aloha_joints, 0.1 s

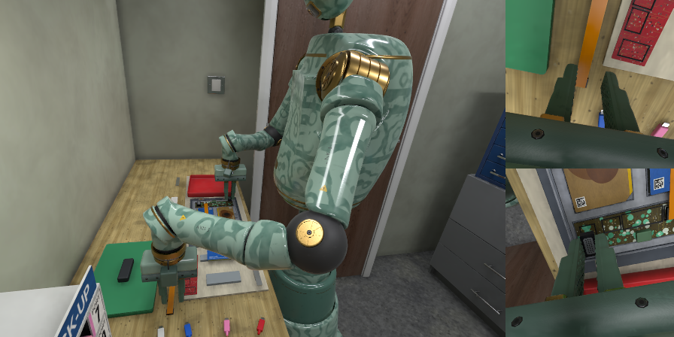R joints 21 20 -56 109 72 -127 2, 300 -85 51, 0 0 -100, 97 23 0, 13. L joints 18 47 -35 95 78 -99 -20, 379 354 31, 0 0 -100, -97 -23 0, 26. Torso joints 475. Base. Camera 215 784 549, 1 -92 -40, -100 -3 6
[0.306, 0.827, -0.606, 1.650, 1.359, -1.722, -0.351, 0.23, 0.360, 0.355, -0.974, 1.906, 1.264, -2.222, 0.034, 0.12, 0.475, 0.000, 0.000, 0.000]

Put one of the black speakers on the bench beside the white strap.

[0.341, 0.764, -0.676, 1.753, 1.356, -1.834, -0.157, 0.22, 0.413, 0.353, -0.943, 1.862, 1.317, -2.233, 0.004, 0.06, 0.475, 0.000, 0.000, 0.000]
